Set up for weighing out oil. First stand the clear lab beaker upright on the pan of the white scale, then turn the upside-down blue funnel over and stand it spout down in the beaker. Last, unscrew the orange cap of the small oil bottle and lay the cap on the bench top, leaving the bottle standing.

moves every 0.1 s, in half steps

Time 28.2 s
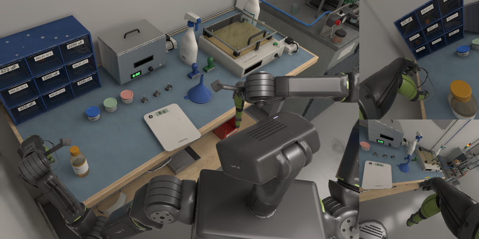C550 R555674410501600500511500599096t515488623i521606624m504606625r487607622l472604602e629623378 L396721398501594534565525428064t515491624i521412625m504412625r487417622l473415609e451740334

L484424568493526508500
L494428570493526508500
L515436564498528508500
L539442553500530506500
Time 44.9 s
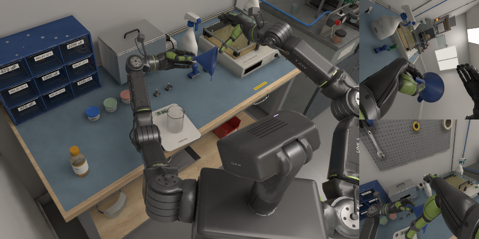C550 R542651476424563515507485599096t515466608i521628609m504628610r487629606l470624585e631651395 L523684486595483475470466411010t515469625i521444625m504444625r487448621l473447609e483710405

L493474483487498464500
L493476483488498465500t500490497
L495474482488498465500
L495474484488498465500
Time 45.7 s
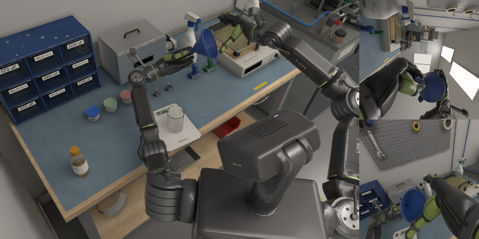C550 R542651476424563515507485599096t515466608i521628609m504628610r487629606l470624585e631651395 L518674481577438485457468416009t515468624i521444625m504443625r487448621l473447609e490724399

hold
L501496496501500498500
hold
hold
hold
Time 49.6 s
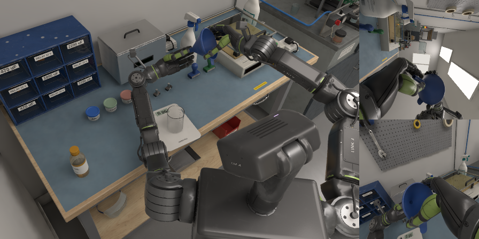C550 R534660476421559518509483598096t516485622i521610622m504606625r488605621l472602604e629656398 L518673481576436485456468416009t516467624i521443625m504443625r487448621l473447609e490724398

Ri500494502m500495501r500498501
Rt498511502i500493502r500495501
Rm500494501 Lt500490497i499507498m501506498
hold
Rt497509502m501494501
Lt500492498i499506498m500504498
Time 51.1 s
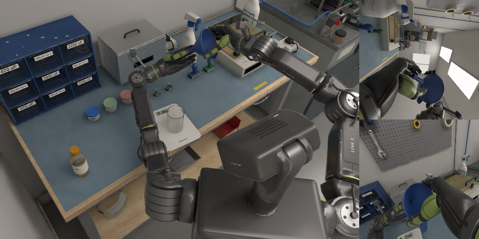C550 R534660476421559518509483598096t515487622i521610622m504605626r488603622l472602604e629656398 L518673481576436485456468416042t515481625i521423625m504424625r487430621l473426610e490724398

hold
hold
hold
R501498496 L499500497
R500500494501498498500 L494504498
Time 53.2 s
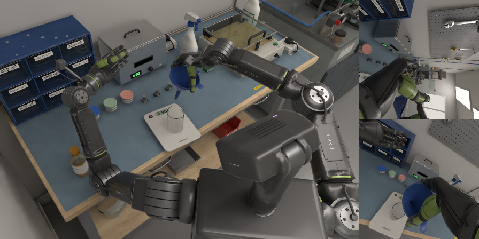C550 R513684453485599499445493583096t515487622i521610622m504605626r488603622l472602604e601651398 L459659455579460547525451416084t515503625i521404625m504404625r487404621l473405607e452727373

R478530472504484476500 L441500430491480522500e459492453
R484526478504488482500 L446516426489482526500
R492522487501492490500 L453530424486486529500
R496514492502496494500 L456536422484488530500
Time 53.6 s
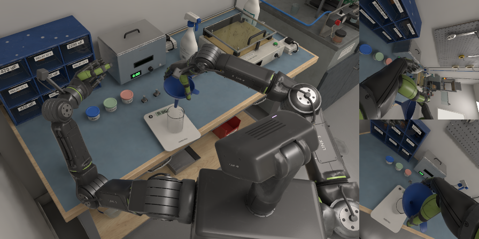C550 R509690449499600500437499578096t515487622i521610622m504605626r488603622l472602604e594652397 L447662442577476560543451424084t515503625i521404625m504404625r487404621l473405607e444726362

R501506496 L456538422486490531500
R503500497500500500500 L454538422486490531500
L455540420484488530500
L456540422486488531500
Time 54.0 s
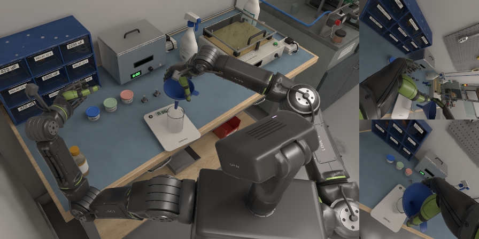C550 R509691449500600500436500577096t515487622i521610622m504605626r488603622l472602604e594652397 L435672423572503569563454437084t515503625i521404625m504404625r487404621l473405607e441727351

L461536433486490529500e494506454
L468530443488494523500e491500444
L478522459491496516500e493500456
L488512473494498511500
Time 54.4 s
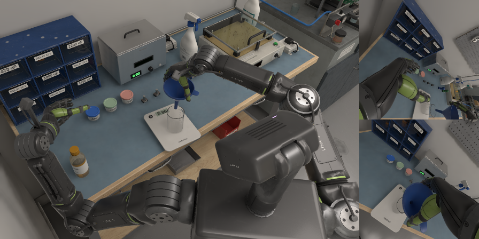C550 R509691449500600500436500577096t515487622i521610622m504605626r488603622l472602604e594652397 L427680411565522572574461445084t515503625i521404625m504404625r487404621l473405607e439728341

L496504486498498506500
hold
hold
hold
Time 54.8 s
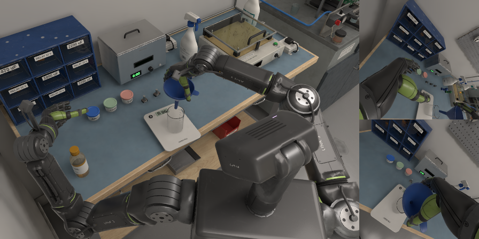C550 R509691449500600500436500577096t515487622i521610622m504605626r488603622l472602604e594652397 L427681410564524573575462446084t515503625i521404625m504404625r487404621l473405607e440728340

R501504496 L499504489501498503500t500504500i500496500m500496500r500495500l499495498
R501512496 L496514480505494504500
R501526496499500497500 L492528466510490508500
R501540496499500496500 L490542453516484509500l500498499
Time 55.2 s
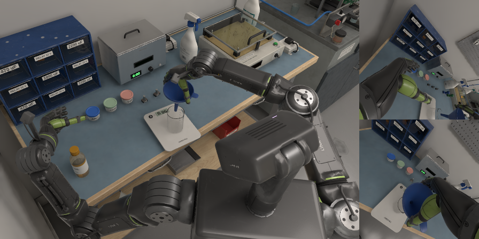C550 R509696449501600499436501577096t515487622i521610622m504605626r488603622l472602604e594653397 L425686405559523578580468449091t515507625i521400625m504400625r487399621l472401605e444733339

R501552496497500495500 L487556443519480513500
R499558496497500495500 L486564441520478515500t500497500i500504500m500504500r500504500l500502501
R499556496499500496500 L488570446519480513500
R499546496499500496500e490534505 L490576455517482512500t500497500m500503500
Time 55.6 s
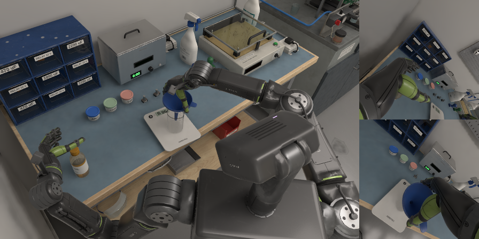C550 R508708448505600498436505577096t515487622i521610622m504605626r488603622l472602604e592659399 L421700393544516588589483459085t515504625i521403625m504403625r487402621l472402606e464748335

R503530499 L493580464515482511500t500498500i500502500
R503518499 L497580472514484509500t500499500i500500501
R503508499500500500500 L498582474514486509500i500499500
L498582474514486509500i500499500
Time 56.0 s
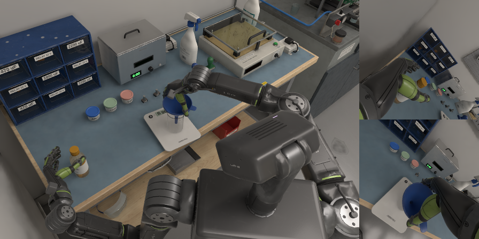C550 R508712449506600497437506577096t515487622i521610622m504605626r488603622l472602604e592663399 L420718388532510594595493468084t515502625i521403626m504404625r487403621l472402606e486756335

R501496496 L497574476512486508500
R501496496 L498562480508488507500e555504518
L498544487507492504500e534500524
L499526491503494503500e518498523
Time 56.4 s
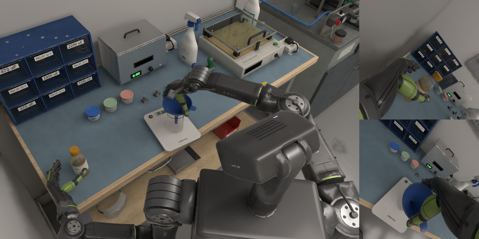C550 R508712448506600497437506577096t515487622i521610622m504605626r488603622l472602604e591663399 L419730384525505597597499475084t515502625i521403625m504404625r487403621l472402606e499757339

L501510496e506500515
L501500496500500500500
hold
hold
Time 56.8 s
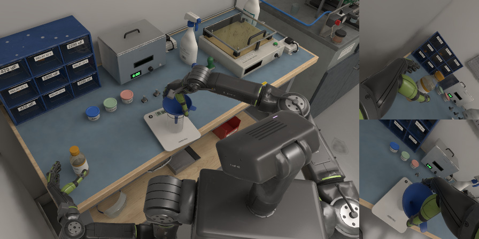C550 R508712448506600497437506577096t515487622i521610622m504605626r488603622l472602604e591663399 L419731384524506597597500476084t515502625i521403625m504404625r487403621l472402606e500757341

L503498499
hold
R503498499
hold
R503498499
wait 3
R503500497
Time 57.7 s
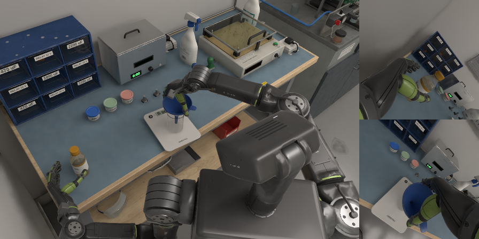C550 R508712449506600497437506577096t515487622i521610622m504605626r488603622l472602604e591663399 L419732384524506597597500476084t515502625i521403625m504404625r487403621l472402606e500757341

R503502497m501495501r500495501
R503506499
R501506498
R501506496
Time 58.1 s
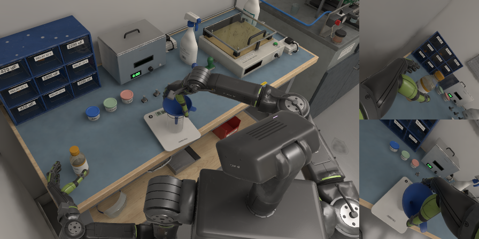C550 R508714449506600497437506577096t515487622i521609622m504605626r487603622l472602604e591663400 L419732384524506597597500476084t515502625i521403625m504404625r487403621l472402606e500757341

R501506496
R503508497
R503508499
R503506499
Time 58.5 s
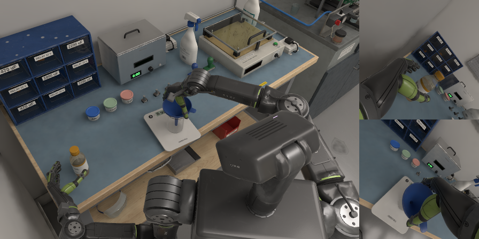C550 R508716449506600497437506577096t515487622i521609622m504605626r487603622l472602604e592664400 L419732384524506597597500476084t515502625i521403625m504404625r487403621l472402606e500757341

R503506497
R503498497
hold
hold
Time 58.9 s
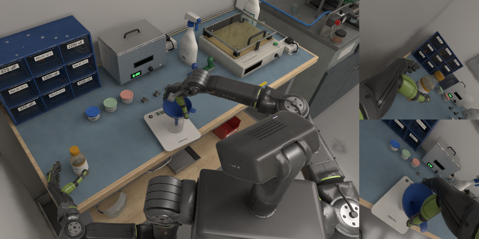C550 R508716449506600497437506577096t515487622i521610622m504605626r487603622l472602604e592664400 L419732384524506597597500476084t515502625i521403625m504404625r487403621l472402606e500757341

hold
hold
hold
Rt499505501i499497501m501497500r501497501
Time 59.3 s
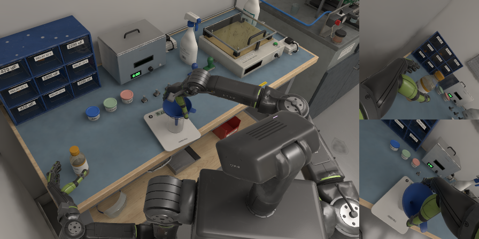C550 R508716449506600497437506577096t515487622i521610622m504605626r487603622l472602604e592664400 L419732384524506597597500476084t515502625i521403625m504404625r487403621l472402606e500757341

Rt500501500i500499500m500499500r500499500
Rt500498500i500502499m500502499r500502500l500501499
Rt500496499i500504498m500504498r500504500l500503498
Rt500494498i500508495m500508496r500510496l500508495
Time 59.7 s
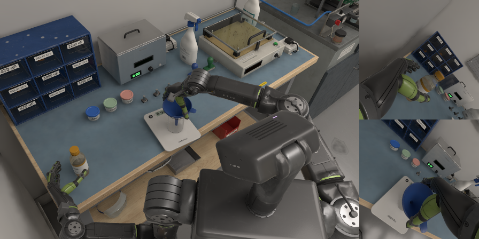C550 R508716449506600497437506577096t515484621i521612621m504607625r487605622l472602603e592665400 L419732384524506597597500476084t515502625i521403625m504404625r487403621l472402606e500757341

R501496496t500486492i500520483m500517488r500519489l500516488
Rt500485490i500517486m500515489r500516490
Rt503489492i500508493m500511492r500512492
Rt501497497i500497504m500504498l499505495
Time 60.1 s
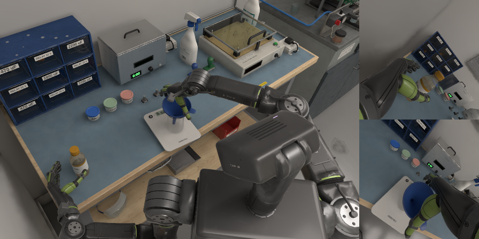C550 R508716449506600497437506577096t516468613i521630607m504623614r487623611l472618592e592664400 L419732384524506597597500476084t515502625i521403625m504404625r487403621l472402606e500757341

Rt499501499i500494505
hold
Ri500498501
hold
hold
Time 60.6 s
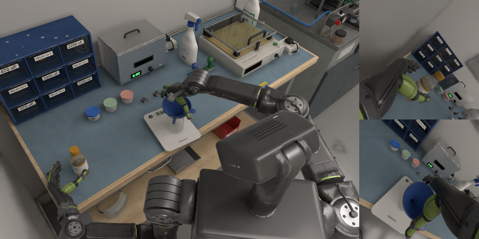C550 R508716449506600497437506577096t515469612i521624612m504624614r487625610l471620589e592664400 L419732384524506597597500476084t515502625i521403625m504404625r487403621l472402606e500757341

hold
Le496498511
R503496499 L503498503t500499500i500501500m500501500r500502500l500502501e499498523
R503490499 L504502512t500485501i500509501m500505500e503498530
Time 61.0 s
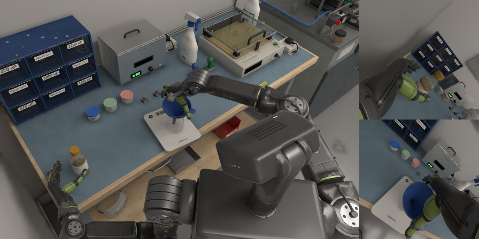C550 R508716449506600497437506577096t515469612i521624612m504624614r487625610l471620589e592664400 L420732385524506597597500476083t515502625i521404625m504404625r487404621l472403606e500757343

R503478497 L508506521t500496500i500503500m500502500e508496539
R501464496 L511510531t501480500i500511501m500506500e515490551
R505454497 L514512540501500503500t500502499i500502499m500505500r500506500l501504502e517486563
R513446498499502504500 L514512547t500501499i500502499e520484568
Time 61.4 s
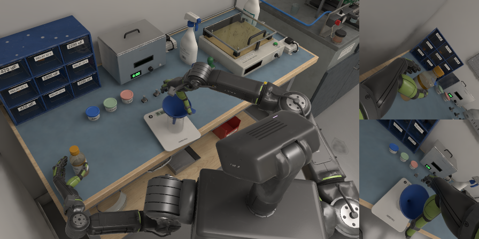C550 R509708449506600497437506577096t515469612i521624612m504624614r487625610l471620589e591661399 L422735393524505597597500476062t515489625i521413626m504410625r487407621l472406608e503755354

R524448497498506512500t500505504i500491507m500490507r500489507l501491508 L514512547500498500500t500503499i500498499m500501500r500509500l501507502e519480565
R539458498498510518500t500511507i500489508m500488508r500487509l501489510 L514506540t500493499i500502500m500502500r500503500l500503501e516478562
R551468500496514524500i500488508m500487508r500487508l501488510 L512502533t500501500i500501500e510478554
R559476498494516530500t500508504i500487507m500488506r500488506l500491506 L509502524e504482539
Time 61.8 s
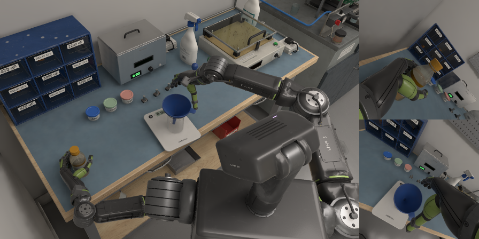C550 R517700449490599495443498582096t515479618i521612620m504612622r487612619l472608600e604658400 L424737402524505597597500476062t515490624i521413625m504413625r487412621l473410609e507750367

R562482497496518532500t500504503i500492505m500495503r500495503l500494504 L504502514t500496500i500505500m500505500r500506500l500506500e501486528
R564484498495518534500t500504503m500496503r500496502 Lt500496500i500506500m500505500r500506500e498490520
R562484497495516534500t500505503i500497501m500497501r500497501 Lt500497500m500505500l500505500
R563486500496516532500t500506503i500498501 L501496498t500497500i500505500m500505500r500505500l500505500
